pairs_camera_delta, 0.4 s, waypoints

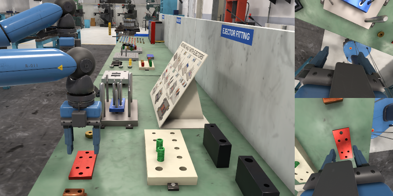R -166 130 704, -3 95 31, -100 -1 -7, 57. L -289 -103 1002, -2 95 31, 23 30 -93, 94. Base. Camera 398, 2 -95 -31

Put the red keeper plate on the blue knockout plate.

R: position x=-1 y=+10 z=+4 rotation rx=+0.2 ry=+0.1 rz=-0.3 grip=+17 | L: position x=+0 y=+0 z=+0 | base forward=+0 left=+0 turn_left=+0.0
